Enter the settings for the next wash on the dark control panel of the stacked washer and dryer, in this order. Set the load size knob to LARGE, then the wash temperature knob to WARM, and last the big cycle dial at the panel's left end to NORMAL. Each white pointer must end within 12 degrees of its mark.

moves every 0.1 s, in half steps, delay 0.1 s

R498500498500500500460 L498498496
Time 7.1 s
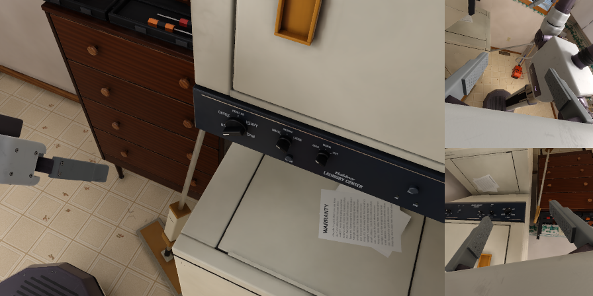C554 R451617329539582542410524537104e398540350 L348600432560541432435476428104e258613467

R513506495490504501460e501504526
R535516492473508503460e509514563
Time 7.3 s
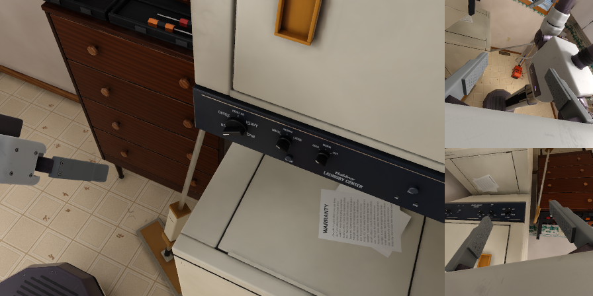C554 R452617329539583540410525537100e398541352 L348600432560541432435476428104e258613467

R556526488453512503460e533534613 L500500500
R570532488439516501460
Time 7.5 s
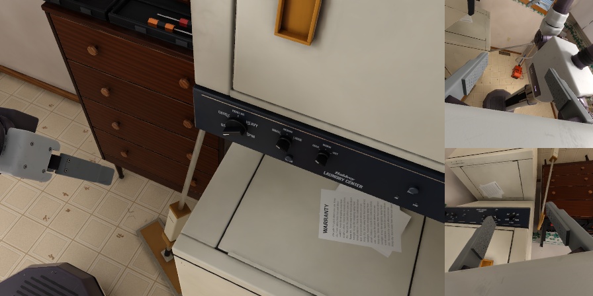C554 R458620327540589524412529536083e401544363 L348600431560541432435476428104e258613467

R574532486432518498460
R570528484430518494460
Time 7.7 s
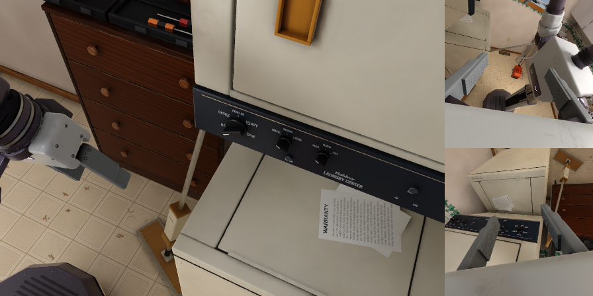C554 R466624327540591499414538534065e408553380 L348600432560541432435476428104e258613467

R561522481431516490460
R553518480431512488466e536662639
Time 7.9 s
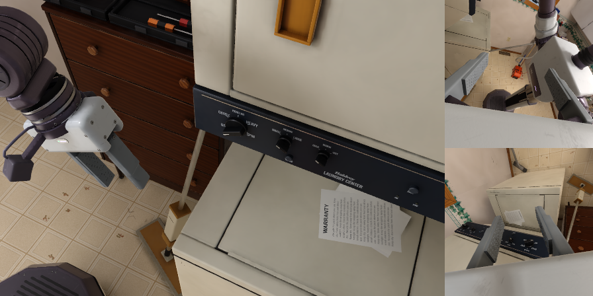C554 R473627325542587473417549527047e413567397 L349600433560541432435476428104e258613467

R547514479433508486500
R546514483431506484500
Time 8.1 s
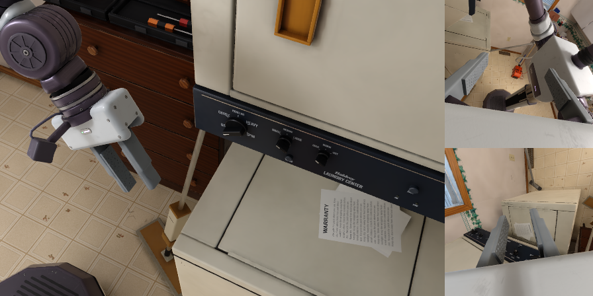C554 R478628324545575452420558517029e416584409 L348600432560541432435476428104e258613467

R546512489431502484500
R543510493433498484500
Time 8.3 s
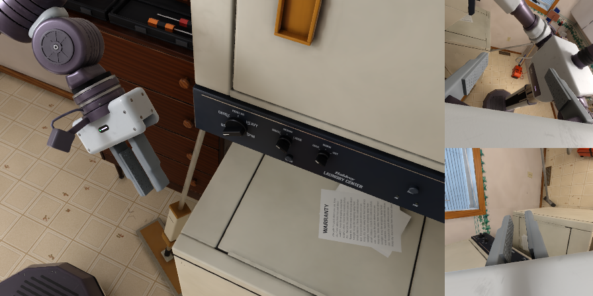C554 R483630323548558434424565502022e416605418 L348600432560541432435476428104e257613467

R541506493433496484500
R539506494435492485500
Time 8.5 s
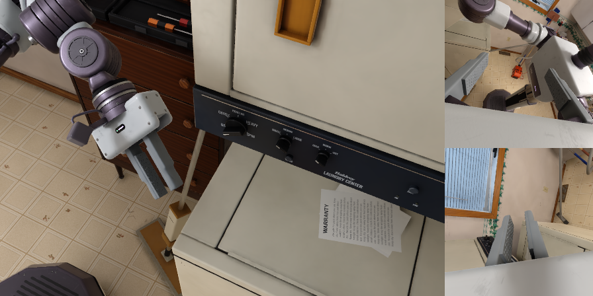C554 R488630322552538423428568484022e416626421 L348600432560541432435476428104e258613467

R538504498435490485500
R536504500435488486500
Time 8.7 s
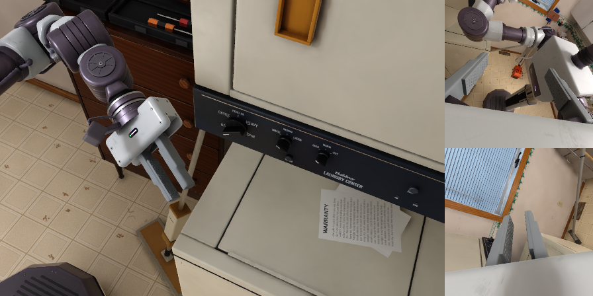C554 R492631322556516419433566466022e414647419 L348600432560541432435476428104e258613467

R538506506435484486500
R541506513435480488500
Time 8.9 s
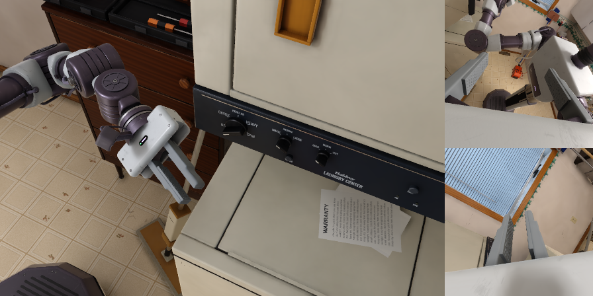C554 R496631323561493421438558447022e411668412 L348600432560541432435476428104e257613467

R542508517433478488500
R544508519433476488500
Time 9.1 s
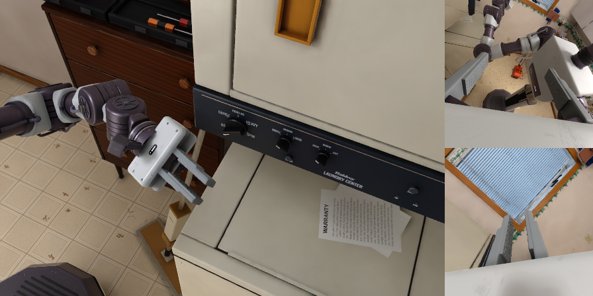C554 R501632326566472430445546430022e407685401 L348600432560541432435476428104e257613467

R546512523431472490500e475630350
R543514527431470490500
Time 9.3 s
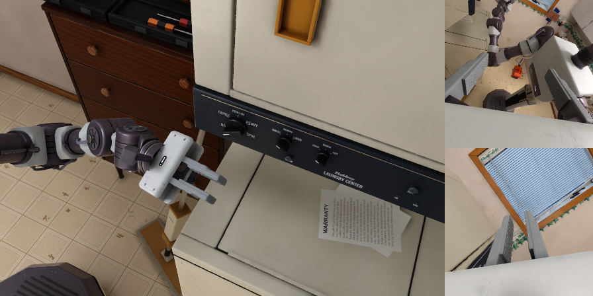C554 R506633328571454447454527415022e405700385 L348600432560541432435476428104e258613467

R541518533428466492500
R540520537428462494500
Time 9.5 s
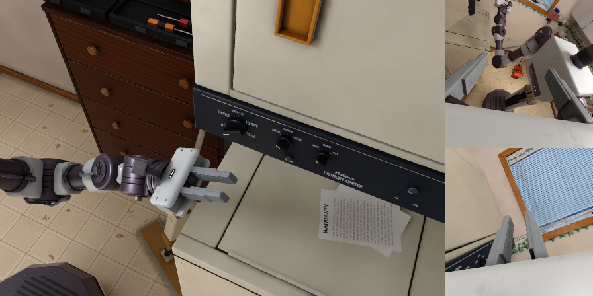C554 R510636332574440470466505406022e403710365 L348600432560541432435476428104e258613467

R536522536430458496500
R532526536432456498500
